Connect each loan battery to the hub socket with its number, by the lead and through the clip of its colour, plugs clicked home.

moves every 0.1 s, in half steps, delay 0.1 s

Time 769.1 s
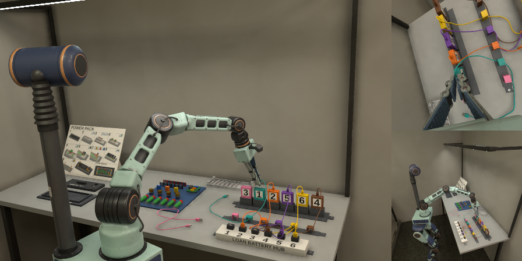C515 R555663647532594509453524415005e459586596

R498506499
R500504500
R498502499
R498502496
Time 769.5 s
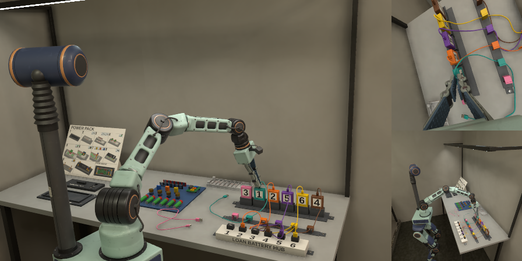C515 R555664647532594509453524415005e458586596

R498502496
R498500496
R503500497
R507500498
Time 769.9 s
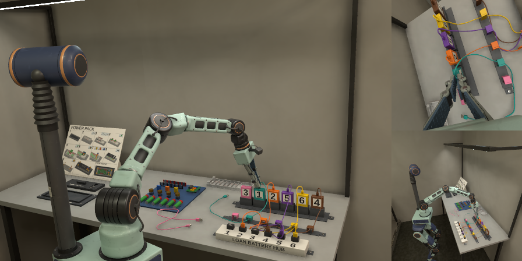C515 R555664646532594509453524415005e458585596

R510500498
R508500497498500499500
R504502501487500494500
R502502504474500488500
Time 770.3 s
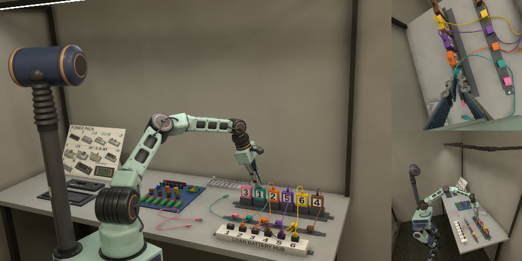C515 R556664646533594508454523414005e459587597

R499504507469500484500
R498506509469500484500
R499506507468500485500
R499508507472500486500
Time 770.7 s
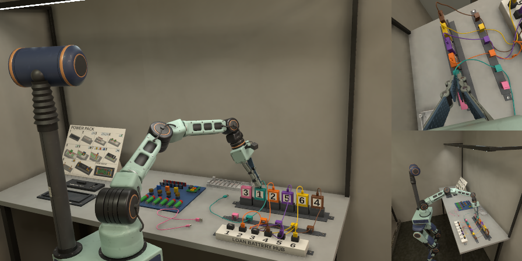C515 R556664648543589486455508411005e459600601

R498508506483500493500
R497508503
R499510502
R497514500
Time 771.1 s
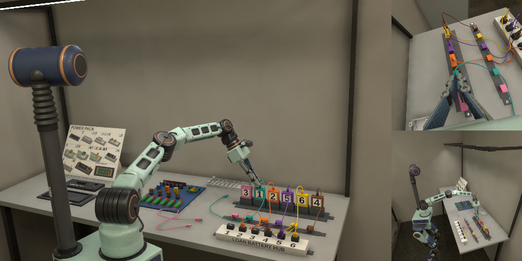C515 R555665649548585477456501410005e460605602

R497516500
R500516500
hold
hold
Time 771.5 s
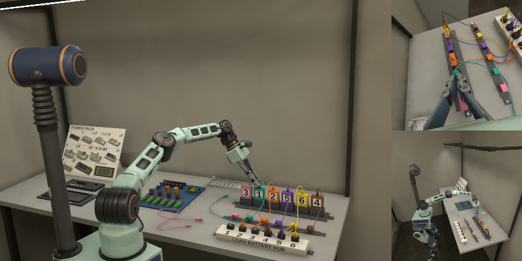C515 R555666649549584477456501410005e460605603

hold
hold
hold
R500506500
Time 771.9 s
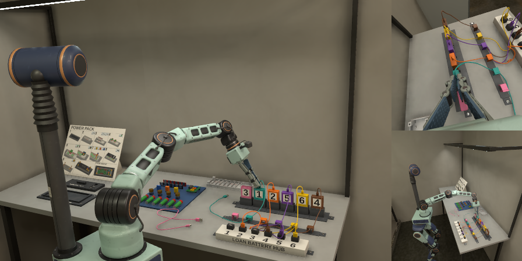C515 R555666649548584477456501410005e460605603

R500500500500500500504
hold
R500498500502500501500
R503494500505500510500
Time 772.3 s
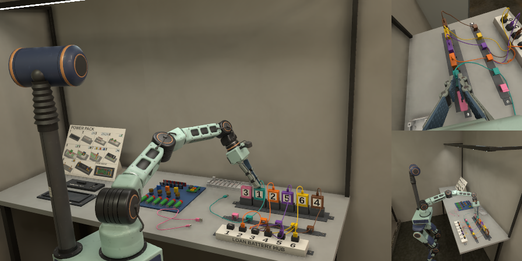C515 R555666649549584477456501410010e460605603

R503492500508500518500
hold
R500498500502500504500
hold
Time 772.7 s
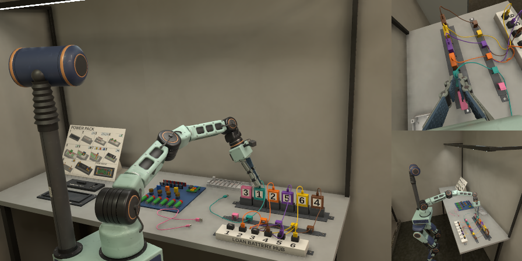C515 R555665649541589480456500410010e465603600

R501500498500500500490
hold
hold
hold
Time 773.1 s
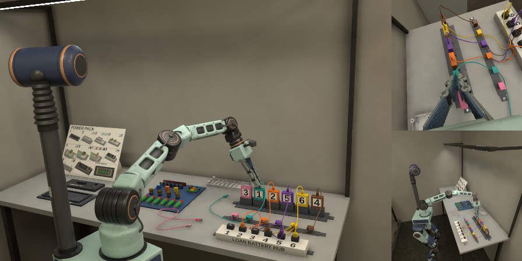C515 R555665649541589480456500410006e465603600

hold
hold
hold
hold
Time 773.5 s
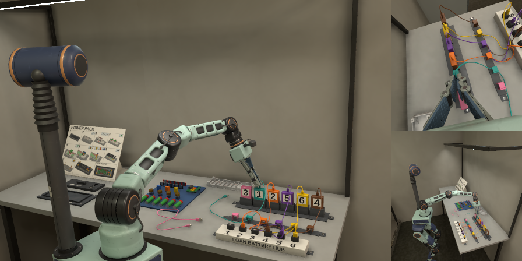C515 R555665649541589480456500410005e465603600

hold
hold
R497504500
R497508500502500501500
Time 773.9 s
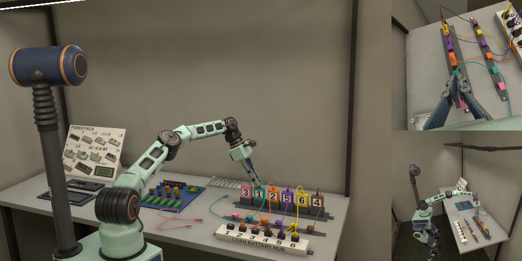C515 R555665649541589480456500410005e465603600

R497512500
R499516502
R499520502
R499524502
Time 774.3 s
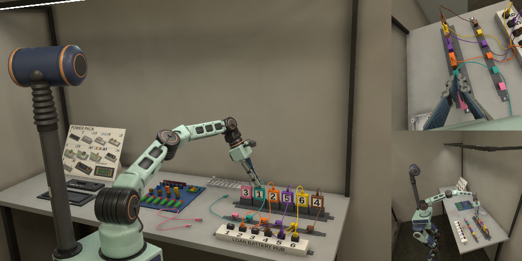C515 R555665649542589480456501410005e464603600

hold
hold
R499516502
R499510502
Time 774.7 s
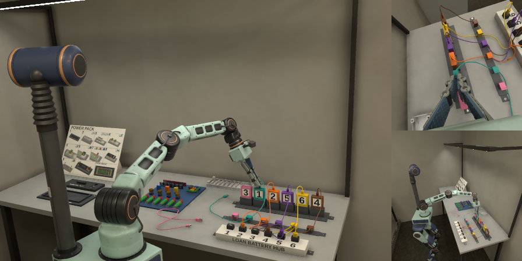C515 R555665649542588480456501410005e464604601

R497506500
R497502500
hold
hold
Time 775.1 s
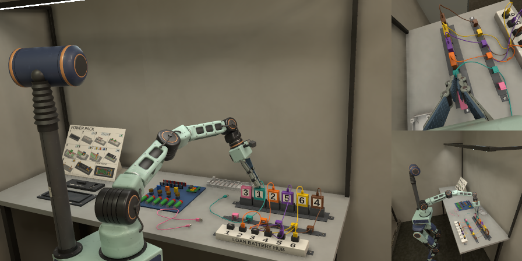C515 R555665649541589480456501410005e464603600

hold
hold
hold
hold
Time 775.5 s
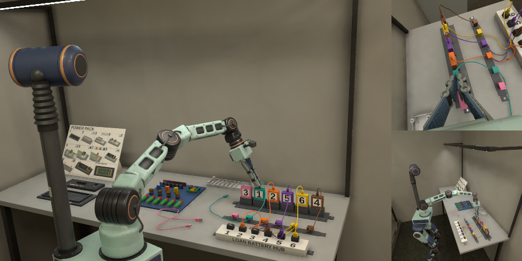C515 R555665649541589480456501410005e464603600

hold
hold
hold
hold
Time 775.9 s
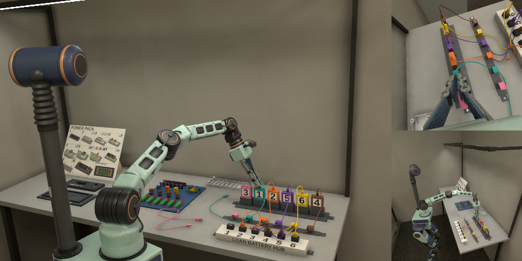C515 R555665649541589480456501410005e464603600

hold
hold
hold
hold
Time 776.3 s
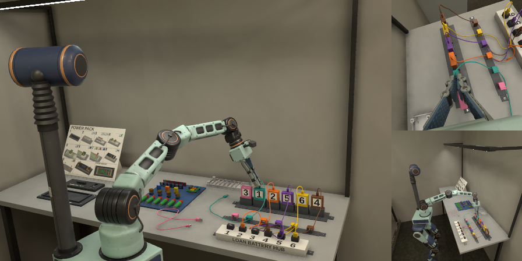C515 R555665649541589480456501410005e464603600

hold
hold
hold
hold
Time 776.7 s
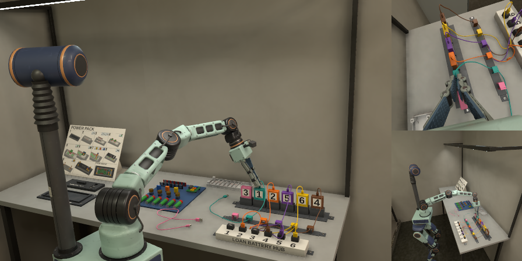C515 R555665649541589480456501410005e464603600

R499502502
hold
hold
hold
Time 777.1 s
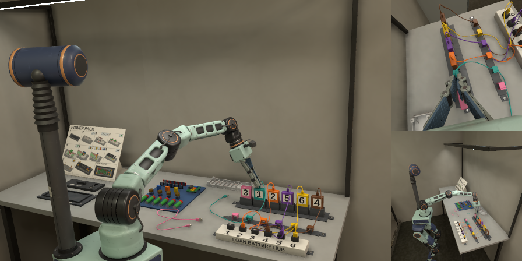C515 R555665649541589480456501410005e465603600

hold
hold
hold
hold
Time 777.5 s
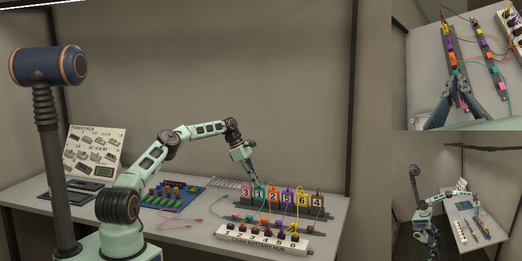C515 R555665649541589480456501410005e465603600

hold
hold
hold
hold
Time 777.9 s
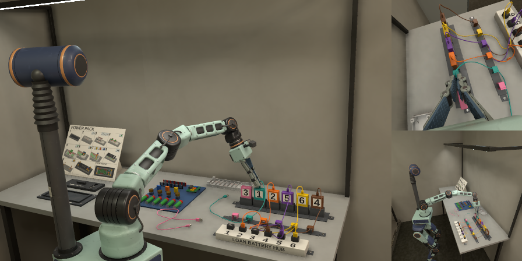C515 R555665649541589480456501410005e465603600

hold
hold
hold
hold
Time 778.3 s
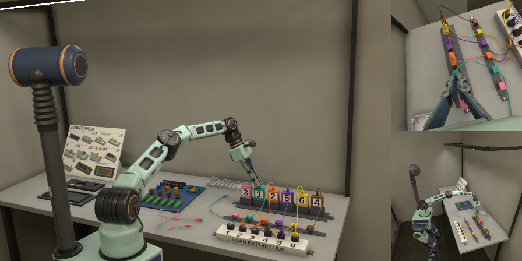C515 R555665649541589480456501410005e465603600

hold
hold
hold
hold
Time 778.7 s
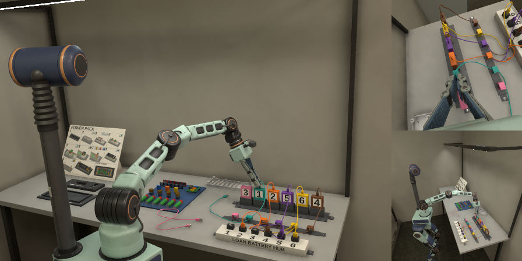C515 R555665649541589480456501410005e465603600

hold
hold
hold
hold
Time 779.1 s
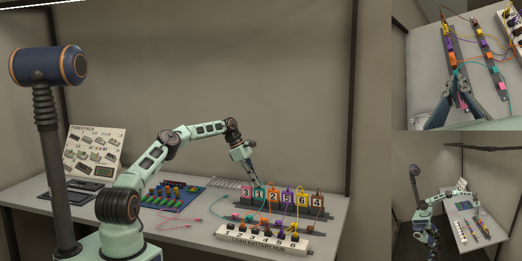C515 R555665649541589480456501410005e465603600

hold
hold
hold
hold
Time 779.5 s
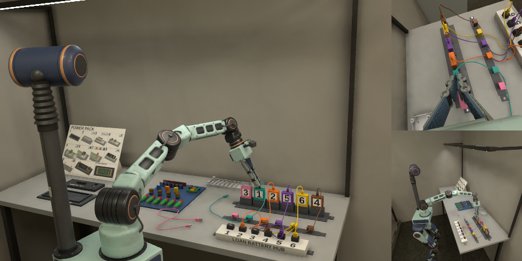C515 R555665649541589480456501410005e465603600

hold
hold
hold
hold
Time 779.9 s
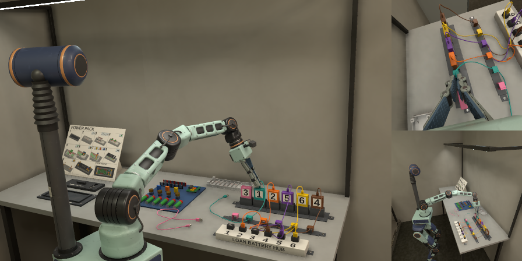C515 R555665649541589480456501410005e465603600

hold
hold
hold
hold
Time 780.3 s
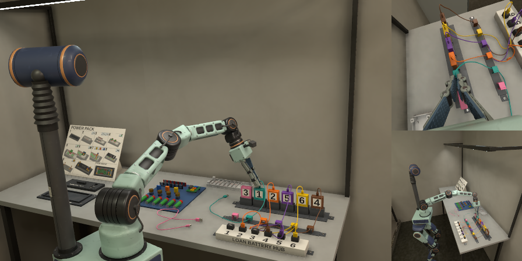C515 R555665649541589480456501410005e465603600

hold
hold
hold
hold
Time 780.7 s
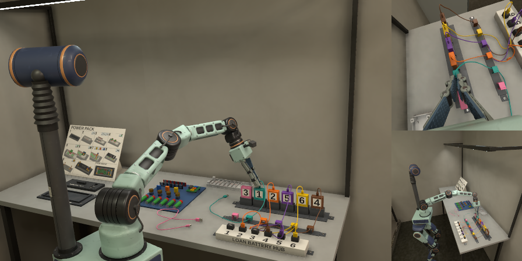C515 R555665649541589480456501410005e465603600

hold
hold
hold
hold
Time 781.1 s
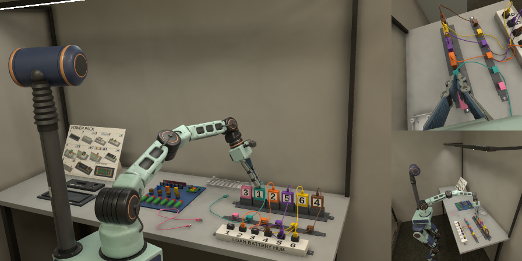C515 R555665649541589480456501410005e465603600

hold
hold
hold
hold
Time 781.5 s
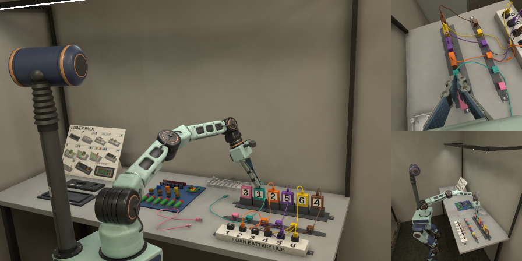C515 R555665649541589480456501410005e465603600

hold
hold
hold
hold
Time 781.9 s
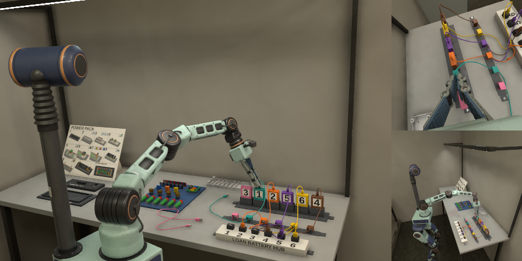C515 R555665649541589480456501410005e465603600

hold
hold
hold
hold
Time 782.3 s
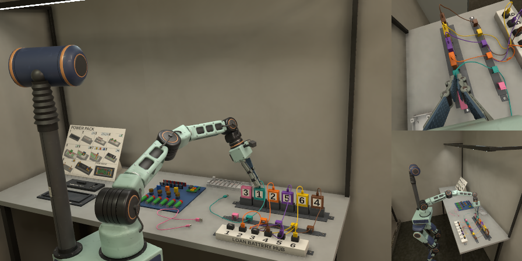C515 R555665649541589480456501410005e465603600

hold
hold
hold
hold
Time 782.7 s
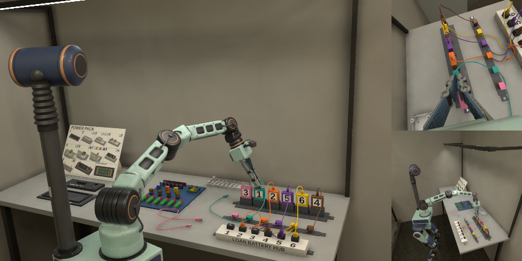C515 R555665649541589480456501410005e465603600

hold
hold
hold
hold
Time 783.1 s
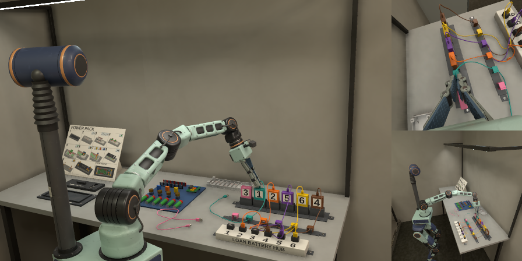C515 R555665649541589480456501410005e465603600

hold
hold
hold
hold
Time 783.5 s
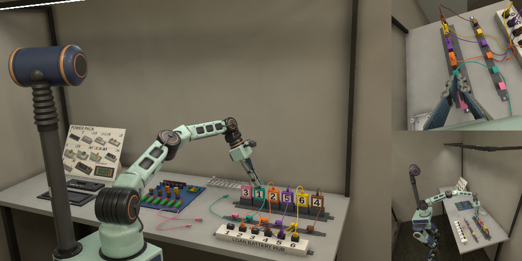C515 R555665649541589480456501410005e465603600

hold
hold
hold
hold
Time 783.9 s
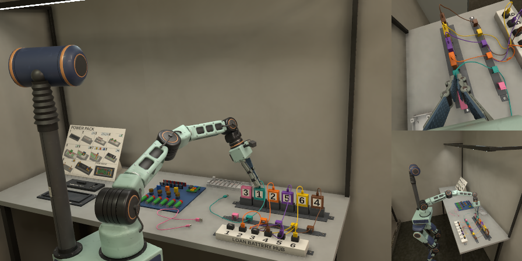C515 R555665649541589480456501410005e465603600

hold
hold
hold
hold
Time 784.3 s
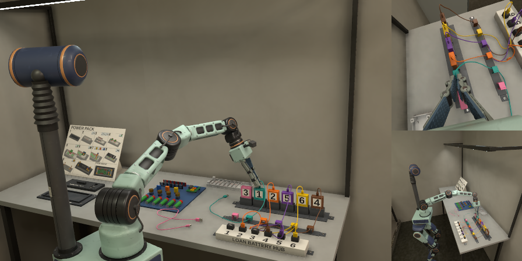C515 R555665649541589480456501410005e465603600

hold
hold
hold
hold
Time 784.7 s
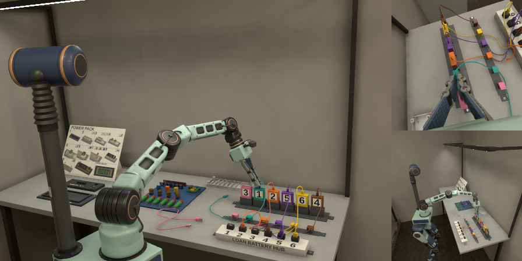C515 R555665649541589480456501410005e465603600

hold
hold
hold
hold
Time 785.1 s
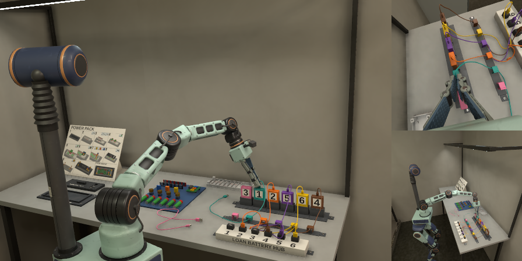C515 R555665649541589480456501410005e465603600

hold
hold
hold
hold
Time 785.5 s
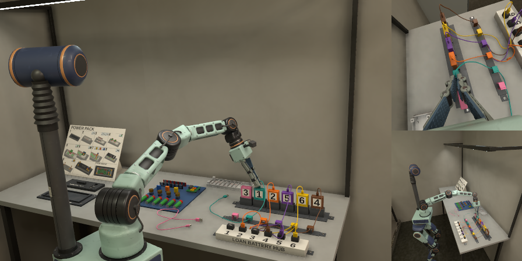C515 R555665649541589480456501410005e465603600

hold
hold
hold
hold
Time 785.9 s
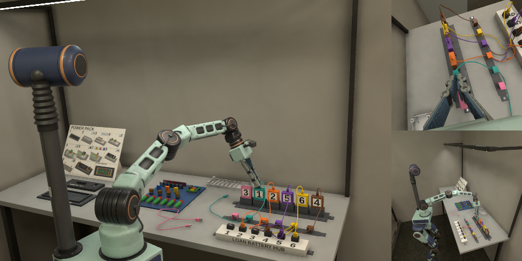C515 R555665649541589480456501410005e465603600

hold
hold
hold
hold
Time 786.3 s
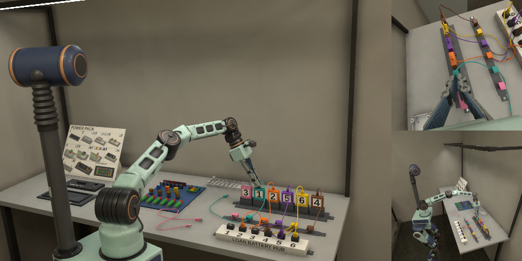C515 R555665649541589480456501410005e465603600

hold
hold
hold
hold
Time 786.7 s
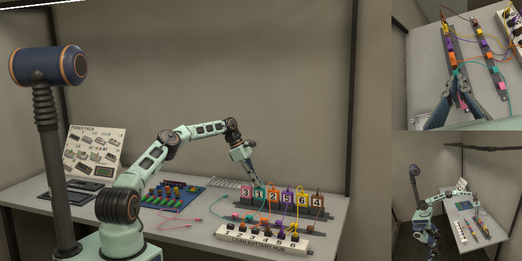C515 R555665649541589480456501410005e465603600

hold
hold
hold
hold
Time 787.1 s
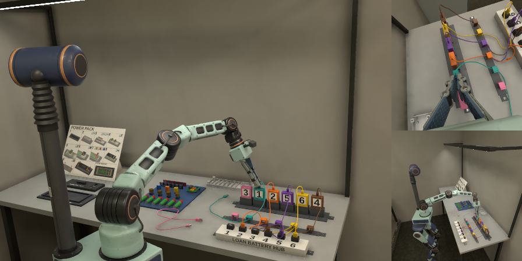C515 R555665649541589480456501410005e465603600

hold
hold
hold
hold
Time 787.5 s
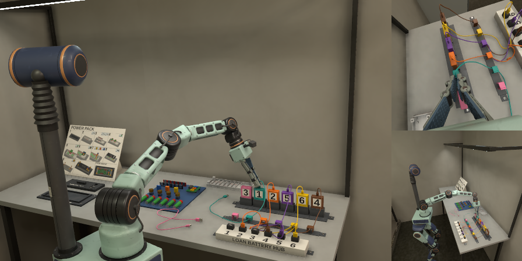C515 R555665649541589480456501410005e465603600

hold
hold
hold
hold
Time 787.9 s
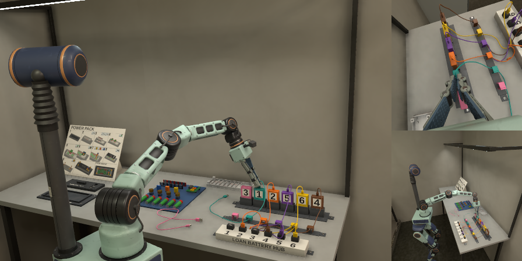C515 R555665649541589480456501410005e465603600

hold
hold
hold
hold
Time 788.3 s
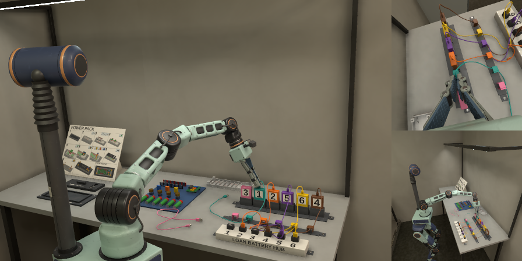C515 R555665649541589480456501410005e465603600

hold
hold
hold
hold
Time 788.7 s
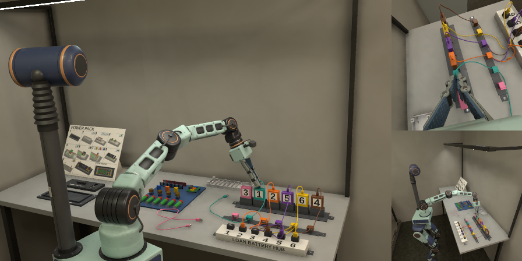C515 R555665649541589480456501410005e465603600

hold
hold
hold
hold
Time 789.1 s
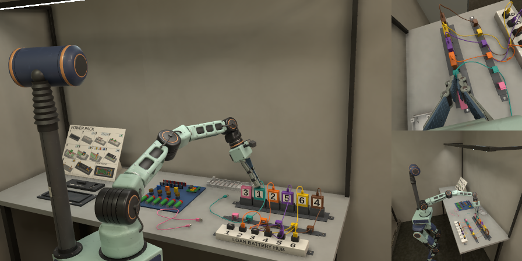C515 R555665649541589480456501410005e465603600

hold
hold
hold
hold
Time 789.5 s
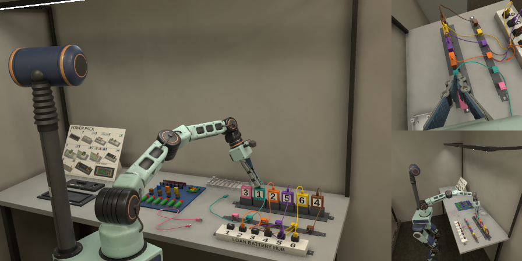C515 R555665649541589480456501410005e465603600

R499502502500500500511
hold
hold
hold
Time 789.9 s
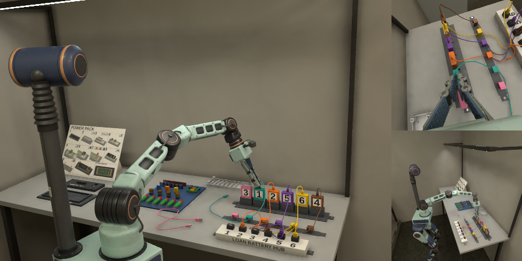C515 R555665649541589480456501410017e464603600

R500496497
R497488500
R490478505
R485464508
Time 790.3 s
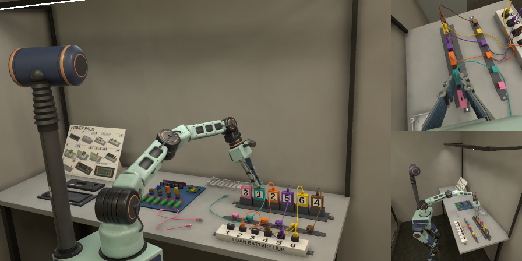C515 R554664649541589480456501410017e464602600

R479450508
R478438510
R477436511504504501506
R476442509516510503500
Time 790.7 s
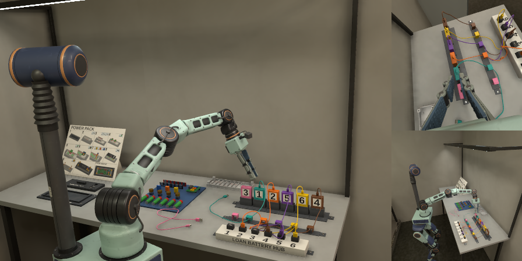C515 R550652651541589481456501410017e463597599

R474450509529516504500e453442493
R470468511543524506500e433432492
R467488514552532508500
R464498514556540512500
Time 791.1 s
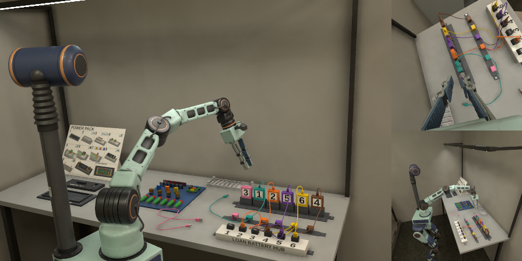C515 R543643654536593499442521421023e450583597

R460502515558544513500
R460506513555546516500
R460514513551548518500
R460522515548550518500
